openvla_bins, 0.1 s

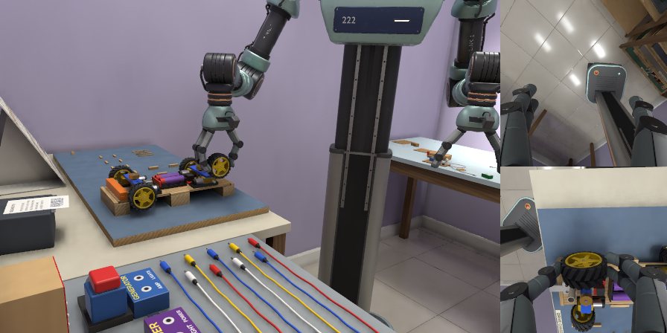R -79 -8 983, -4 96 27, -81 13 -57, 58, tips 0 -37 145, 12 38 146, -12 38 146. L 538 -3 957, -4 96 26, -96 -11 26, 126, tips 0 75 145, 12 -74 147, -12 -74 147. Base. Camera 379, 4 -96 -27

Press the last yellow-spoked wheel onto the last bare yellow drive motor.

129 136 130 128 128 128 87 128 128 128 128 128 128 128 128 128 128 128 128 128 128 128 255 128 128 128 128 128 128 128 128 128 128 128 128
